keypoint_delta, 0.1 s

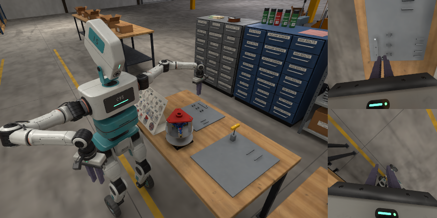R -343 761 563, 0 100 0, -96 0 27, 30. L 273 864 1517, 1 100 1, -76 2 -64, 9. Base. Camera 1789, -3 56 83, 100 5 0

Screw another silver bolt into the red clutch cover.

R500500500500500500500500500 L472477451508500499490501494 B500500500
